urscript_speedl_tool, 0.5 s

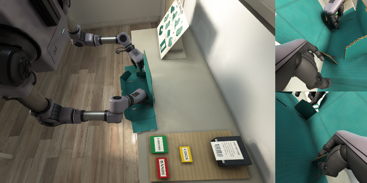R -12 733 417, 47 88 5, 54 -33 78, 0, tips 8 35 121, 20 44 123, 5 46 62, -12 43 56, -28 40 51. L -46 713 656, 16 98 -12, -63 20 75, 34, tips 15 -11 124, 23 -74 125, 5 -44 75, -11 -40 66, -27 -38 60. Base. Camera 1559, -7 83 55, 100 8 0

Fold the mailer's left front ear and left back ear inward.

speedl(in_tool([0.000, 0.000, -0.001, 0.00, 0.00, 0.00]), a=5) # right
rq_move(255) # right
set_thumb([0.000, 0.000, 0.000]) # right
set_index([0.000, 0.000, 0.000]) # right
set_middle([0.000, 0.000, 0.000]) # right
set_ring([0.000, 0.000, 0.000]) # right
set_little([0.000, 0.000, 0.000]) # right
speedl(in_tool([0.000, 0.000, 0.000, 0.00, 0.00, 0.00]), a=5) # left
rq_move(139) # left
set_thumb([0.000, 0.000, 0.000]) # left
set_index([0.003, -0.015, -0.002]) # left
set_middle([0.000, 0.000, 0.000]) # left
set_ring([0.000, 0.000, 0.000]) # left
set_little([0.000, 0.000, 0.000]) # left
set_base([0.000, 0.000, 0.000])
